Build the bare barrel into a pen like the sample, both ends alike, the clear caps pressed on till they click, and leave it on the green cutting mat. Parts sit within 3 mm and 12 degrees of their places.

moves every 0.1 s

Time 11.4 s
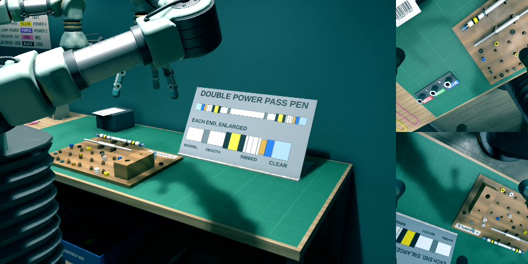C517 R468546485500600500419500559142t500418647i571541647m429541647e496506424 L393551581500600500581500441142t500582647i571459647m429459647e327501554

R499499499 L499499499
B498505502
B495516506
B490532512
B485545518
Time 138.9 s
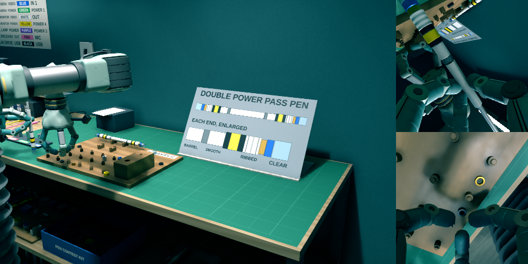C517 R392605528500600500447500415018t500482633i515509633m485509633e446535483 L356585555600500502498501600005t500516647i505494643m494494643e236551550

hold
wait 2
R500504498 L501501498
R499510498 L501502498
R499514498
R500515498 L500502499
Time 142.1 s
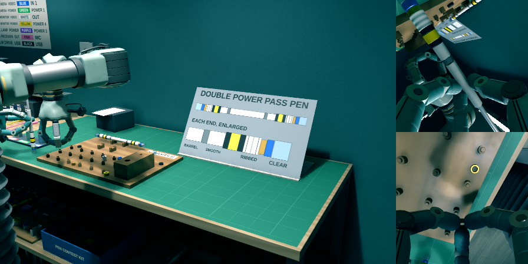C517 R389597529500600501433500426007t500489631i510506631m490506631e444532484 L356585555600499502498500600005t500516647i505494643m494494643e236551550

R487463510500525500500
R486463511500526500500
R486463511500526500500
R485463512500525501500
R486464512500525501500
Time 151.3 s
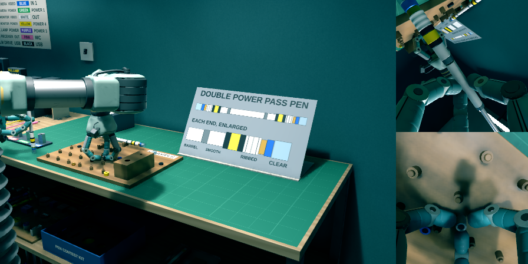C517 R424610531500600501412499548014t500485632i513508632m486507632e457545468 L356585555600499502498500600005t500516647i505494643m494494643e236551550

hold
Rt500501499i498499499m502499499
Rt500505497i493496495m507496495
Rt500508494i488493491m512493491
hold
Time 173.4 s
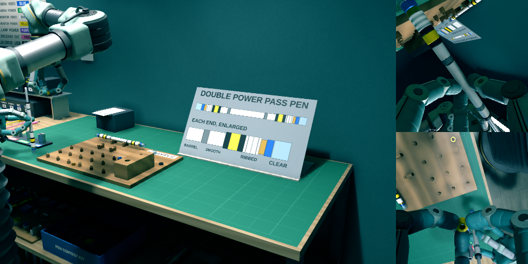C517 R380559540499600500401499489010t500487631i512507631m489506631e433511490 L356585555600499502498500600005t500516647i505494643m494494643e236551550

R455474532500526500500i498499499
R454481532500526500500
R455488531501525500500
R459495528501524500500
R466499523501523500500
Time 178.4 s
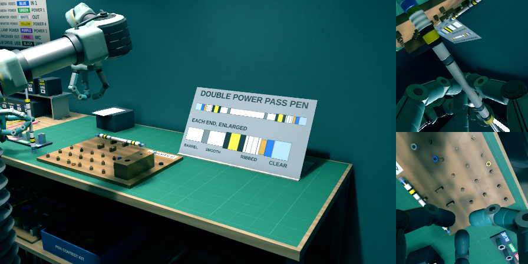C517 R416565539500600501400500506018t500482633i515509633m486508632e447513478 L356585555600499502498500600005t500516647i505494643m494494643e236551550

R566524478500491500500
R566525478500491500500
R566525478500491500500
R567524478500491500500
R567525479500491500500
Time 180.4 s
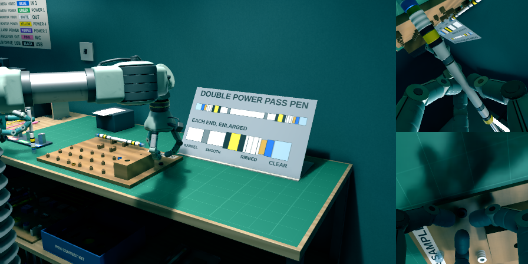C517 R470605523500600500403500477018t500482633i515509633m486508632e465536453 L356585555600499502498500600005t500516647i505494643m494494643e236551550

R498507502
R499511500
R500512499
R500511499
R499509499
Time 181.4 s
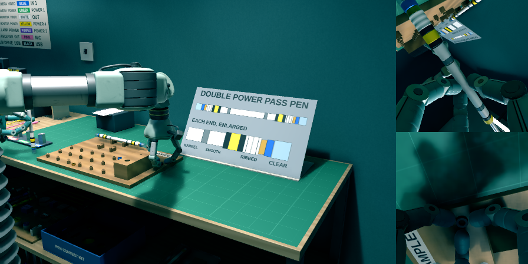C517 R470612524500600500403500477018t500482633i515509633m486508632e465540454 L356585555600499502498500600005t500516647i505494643m494494643e236551550

Rt500505500i496497500m504498501
Rt500505500i495497500
Rt500500499i499499499m501499499
Rt500502498i496498497m504498497
Rt500503498i495497496m505497496
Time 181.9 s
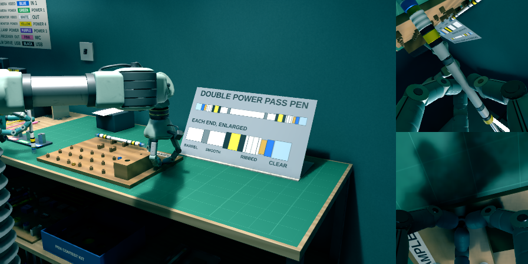C517 R470611524500600500403500477009t500487632i511506632m489506632e465540454 L356585555600499502498500600005t500516647i505494643m494494644e236551550

hold
Rt500501500i498499499m502499499
Rt500501499
hold
hold
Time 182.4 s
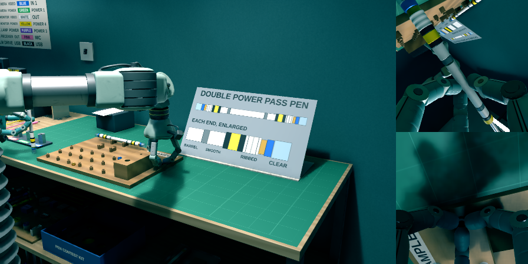C517 R470611524500600500403500477008t500487632i511506632m490506632e465540454 L356585555600499502498500600005t500516647i505494643m494494644e236551550

hold
R500498499
R500493499
R500485499
R500472499
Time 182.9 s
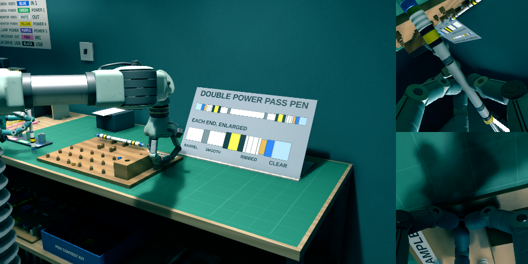C517 R470609524500600500403500477008t500487632i511506632m490506632e465539454 L356585555600499502498500600005t500516647i505494643m494494644e236551550

R499460499
R498446500500502500500
R493438501500504501500
R478439505500507501500
R461448510500508501500
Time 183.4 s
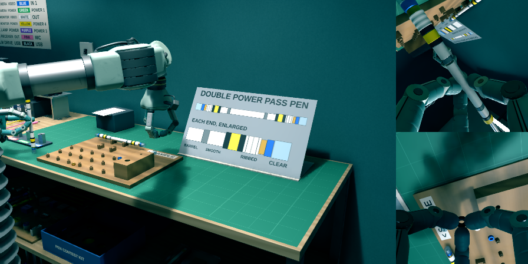C517 R466587525499600501402500482008t500487632i511506632m490506632e465527453 L356585555600499502498500600005t500516647i505494643m494494643e236551550

R446458515500509500500
R439464518500509500500
R436467519500509500500
R435469518499509500500
R435469518500509500500
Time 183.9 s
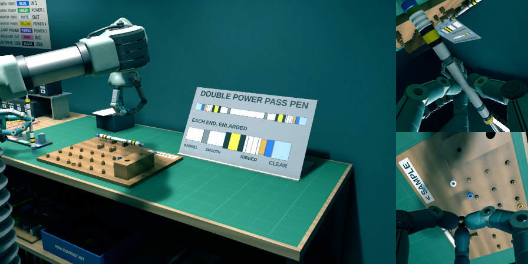C517 R441573532500600501400500495008t500487632i511506632m490506632e459519462 L356585555600499502498500600005t500516647i505494643m494494644e236551550

R436469518500509501500
R436468518500509501500
R436468518500509501500
R436469518500509500500
R436469518500509500500
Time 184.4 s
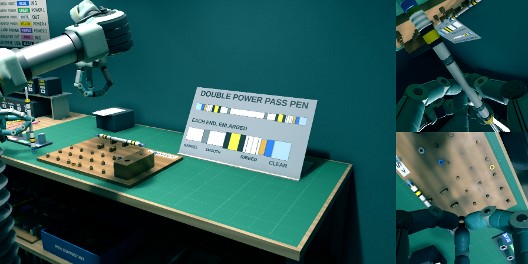C517 R415560540500600500400500508008t500487632i511506632m490506632e448511476 L356585555600499502498500600005t500516647i505494643m494494644e236551550

R436469518500509500500
R436470518500509501500
R435475518500509501500
R433481518501509501500
R432489519501509500500
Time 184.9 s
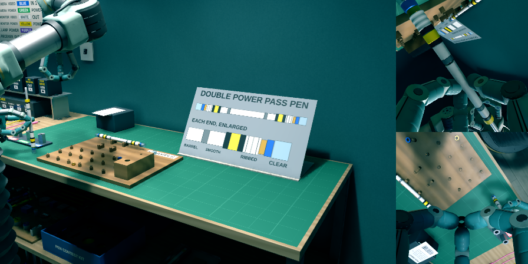C517 R387550548500600500402500521008t500487632i511506632m490506632e430504490 L356585555600499502498500600005t500516647i505494643m494494644e236551550

R431496519501509500500
R434502518500509500500
R439506517500509500500
R449507514500509501500t500502499m501498499
R460506511501508501500
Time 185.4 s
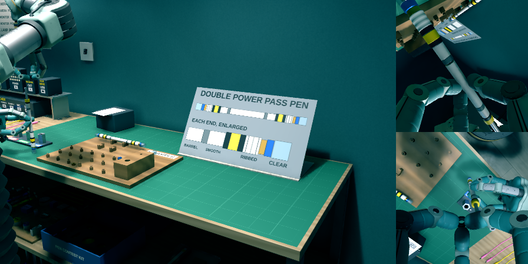C517 R362552555500600500406500534008t500487632i510506632m490506632e408504501 L356585555600499502498500600005t500516647i505494643m494494644e236551550

R475503506i499498499e477509510
hold
Rm502499499
Ri499499499
hold
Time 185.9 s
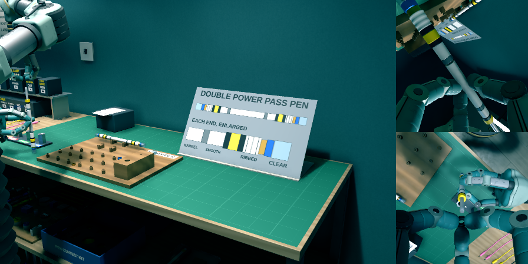C517 R357552557499600501407499537008t500487632i511506632m490506632e402506503 L356585555600499502498501600005t500516647i505494643m494494644e236551550

hold
R500501498
R500504498
R500508498
R500511498
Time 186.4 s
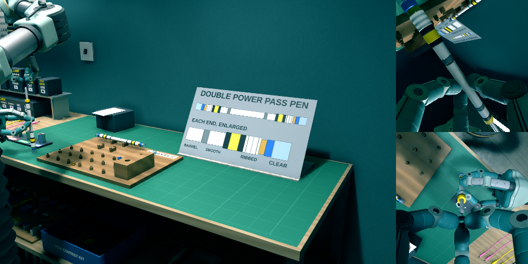C517 R357554557499600501407499536008t500487632i511506632m490506632e403507504 L356585555600499502498500600005t500516647i505494643m494494644e236551550

R501511499
R501509499
R501507499
R500507498
R500512498
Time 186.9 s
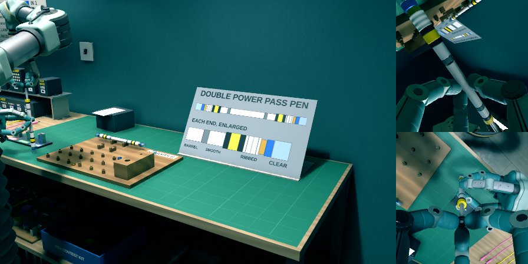C517 R357558557499600501407499536008t500487632i511506632m490506632e404510504 L356585555600499502498500600005t500515647i505494643m494494644e236551550

R500518498
R500523498
R500522498
R500516498
hold
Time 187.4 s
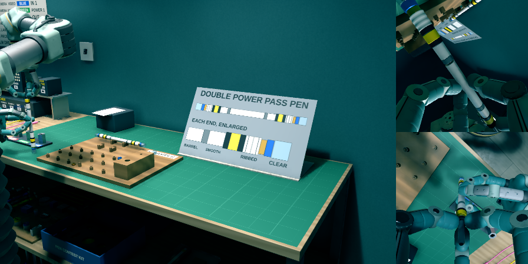C517 R357566556499600501407499536008t500487632i511506632m490506632e405516505 L356585555600499502498500600005t500515647i505494643m494494644e236551550

hold
hold
hold
hold
hold
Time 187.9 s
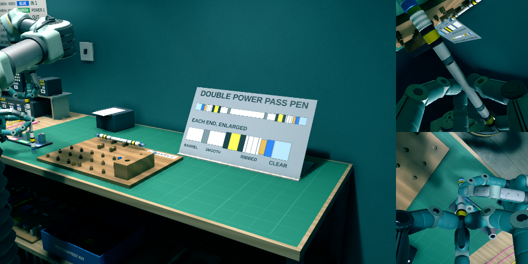C517 R357567556499600501407499536009t500487632i511506632m490506632e406516505 L356585555600499502498500600005t500515647i505494643m494494644e236551550

hold
R501499498
hold
hold
hold
Rt500501499i499500500
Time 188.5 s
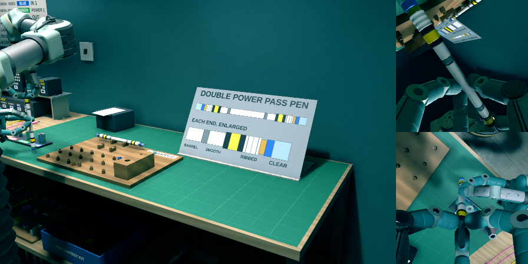C517 R357567556499600501407499536009t500487632i511506632m490506632e406516505 L356585555600499502498500600005t500515647i505494643m494494644e236551550

R501498499m500499500
R501497499t500499500i501500500m499500500
R501494499t500498500i502501500m498501500
R500485499t500496500i504502500m497502500
R502475498t500495500i505503500m495503500
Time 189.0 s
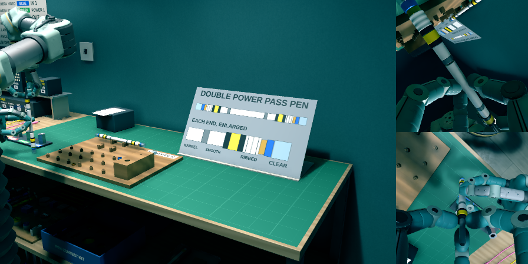C517 R357565556499600501407499537012t500485632i512507632m488507632e406515505 L356585555600499502498500600005t500516647i505494643m494494644e236551550

R510464496500498500500
R522460493500496500500t500498501
R540469489500494500500t500499501i501501501
R555484484500493500500
R563503482500492500500
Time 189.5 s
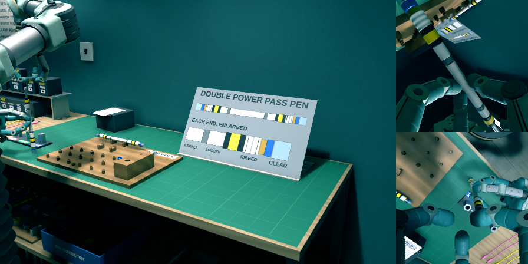C517 R367553554499600501405499531021t500481633i516510633m484509632e412506500 L356585555600499502498501600005t500516647i505494643m494494644e236551550

R565515481500492500500
R562525482500491500500
R560529482500492499500e547524478
R559532482499492499500e544525476
R559533483499492499500
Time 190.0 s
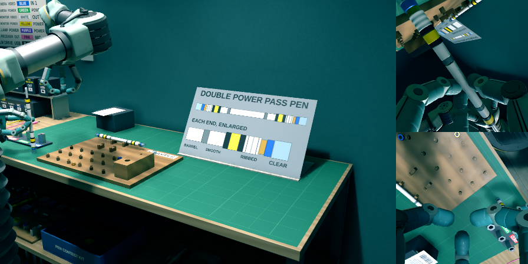C517 R393562547500600501402499520021t500481633i516510633m484509632e434513490 L356585555600499502498501600005t500516647i505494643m494494644e236551550

R559534483500492500500
R559533483500492500500
R559533483500492500500
R559533483500492500500
R559533483500492500500
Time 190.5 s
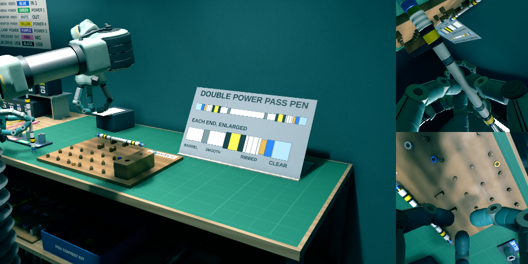C517 R418577541499600500400499508021t500481633i516510633m484509632e449522477 L356585555600499502498500600005t500516647i505494643m494494644e236551550

R559534483500492500500
R558535483500492499500
R557537483500492499500
R551541484500492499500
R544544487500493500500
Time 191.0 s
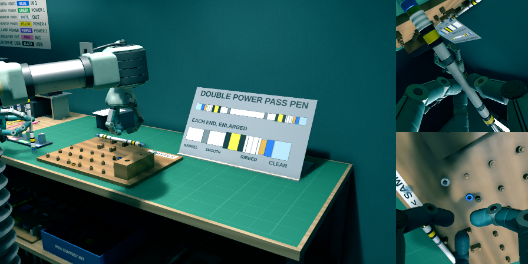C517 R441592535500600500400500497021t500481633i516510633m484509632e459530466 L356585555600499502498500600005t500516647i505494643m494494644e236551550

R530541491
R518535494
R508522497
hold
hold
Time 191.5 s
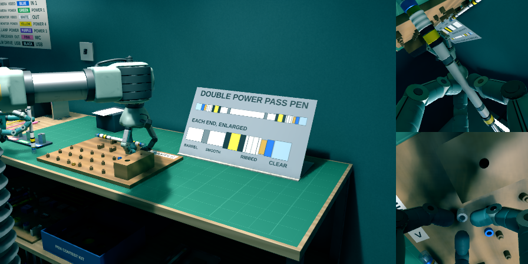C517 R450605532499600500400499493021t500481633i516510633m484509632e461538463 L356585555600499502498500600005t500516647i505494643m494494644e236551550

hold
hold
hold
hold
R499499500
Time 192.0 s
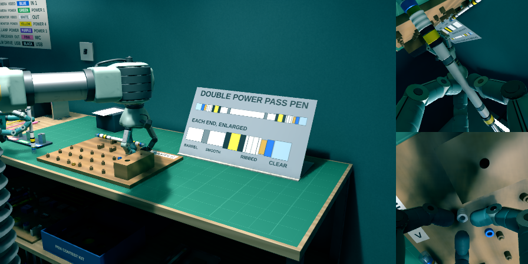C517 R450605532499600500400499493021t500481633i516510633m484509632e461538463 L356585555600499502498500600005t500516647i505494643m494494644e236551550

hold
hold
hold
hold
R499503500
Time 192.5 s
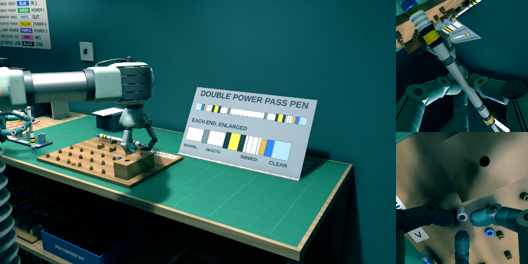C517 R450605533499600500400499493021t500481633i516510633m484509632e460538463 L356585555600499502498500600005t500516647i505494643m494494644e236551550

R498507500
R498511500
R499511500
R499511499
R500508499
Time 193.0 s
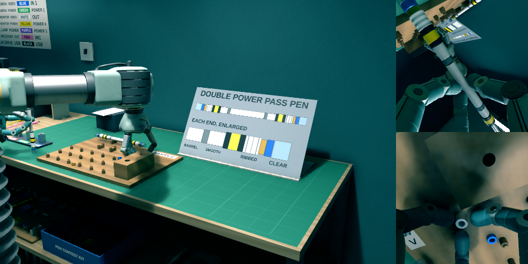C517 R449610533499600500400499493021t500481633i516510633m484509632e460540464 L356585555600499502498500600005t500516647i505494643m494494644e236551550

R500505499
hold
hold
hold
Rt500505500i496497500m503498500
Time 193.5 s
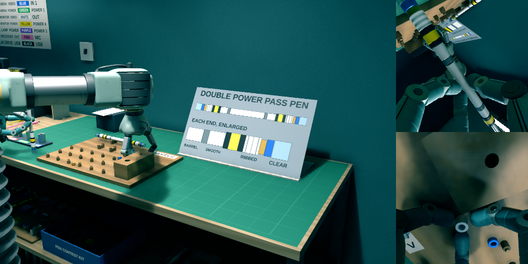C517 R449611533499600500400499493021t500481633i516510633m484509632e460541464 L356585555600499502498500600005t500516647i505494643m494494644e236551550

Rm504498500
Rt500505500i495497500m504498500
Rt500501499i498499498m502499499
Rt500504497i493496495m507496496
Rt500508495i489494492m511494492
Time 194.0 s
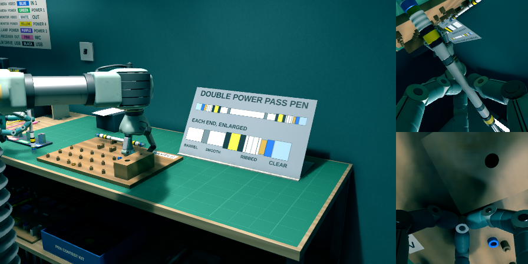C517 R449611533499600500400499493010t500487632i511506631m488507632e460541464 L356585555600499502498500600005t500516647i505494643m494494644e236551550

Rt500508495m511494492
Ri491495494m509495493
R500498499t500506496m508495494
R500493499t500505497i493496495m507496495
R499485499t500504498i494496496m506496496
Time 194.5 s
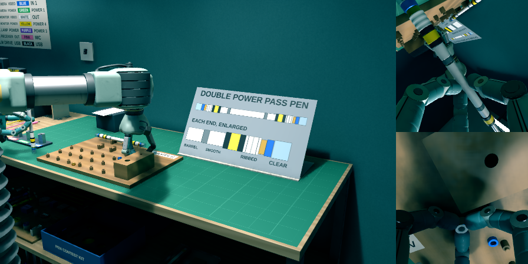C517 R449610533499600500400499493008t500488631i511506631m489506631e460541464 L356585555600499502498500600005t500516647i505494643m494494644e236551550

R497474499
R492464501i495497497
R479458504500502500500t500503498m505497497
R464456508500504500500
R451457512500506500500i496497497m504497497
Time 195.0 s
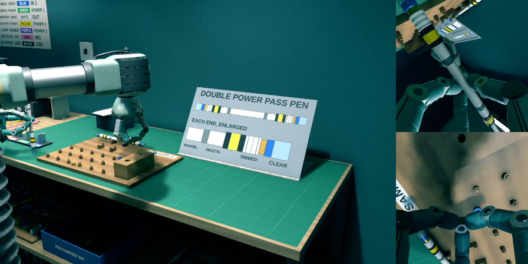C517 R442596535500600501400500495009t500487632i511506631m489507631e459533465 L356585555600499502498500600005t500516647i505494643m494494644e236551550

R445459514500507500500
R443460514500508500500i496498498
R443461514500508500500
R444462513500508500500
R444461514500508500500
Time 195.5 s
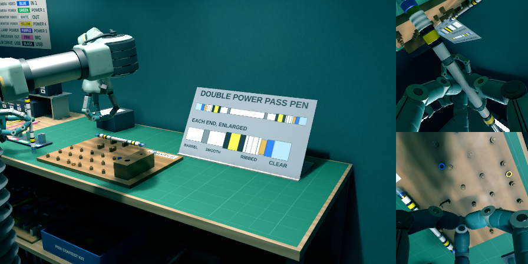C517 R418580541500600501400500506009t500487632i511506632m489506631e451524476 L356585555600499502498500600005t500516647i505494643m494494644e236551550

R444462513500508501500
R443461514500508501500
R443462513500508501500
R443462513500508500500
R443462514500508500500
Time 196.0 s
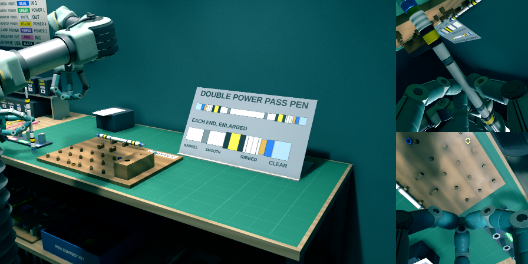C517 R395564547500600500402500518009t500487632i511506632m489506631e437515488 L356585555600499502498500600005t500516647i505494643m494494644e236551550

R443463514500508500500
R441467514500508501500
R440472514501508501500
R440482514501509501500
R443489513501508500500
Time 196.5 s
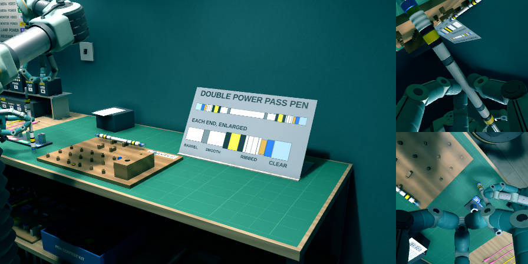C517 R370553553499600500405499530009t500487632i511506632m489506631e416506498 L356585555600499502498500600005t500516647i505494643m494494644e236551550

R450496511500508500500
R461499509500507500500
R476500505
R489500502
hold
